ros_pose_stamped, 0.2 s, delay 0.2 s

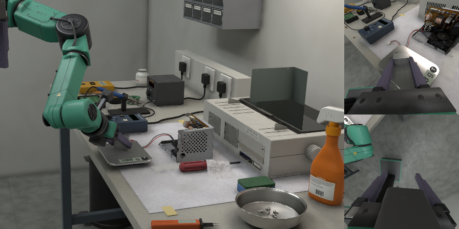R 370 -182 1105, 0 0 -100, 0 -100 0, 80. L 474 181 842, 0 82 -57, 100 0 0, 39. Camera 1148 -1000 1327, -39 88 -28, 91 41 3
right_pose: {position: {x: 0.3699, y: -0.1822, z: 1.1054}, orientation: {x: -1.000, y: 0.000, z: 0.000, w: 0.002}}
right_gripper: {position: 0.0800}
left_pose: {position: {x: 0.4738, y: 0.1810, z: 0.8424}, orientation: {x: -0.627, y: -0.627, z: -0.328, w: 0.327}}
left_gripper: {position: 0.0392}

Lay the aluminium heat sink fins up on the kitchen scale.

right_pose: {position: {x: 0.3701, y: -0.1822, z: 1.1054}, orientation: {x: -1.000, y: 0.000, z: 0.000, w: 0.001}}
left_pose: {position: {x: 0.4746, y: 0.1811, z: 0.8406}, orientation: {x: -0.627, y: -0.626, z: -0.328, w: 0.327}}
left_gripper: {position: 0.0593}
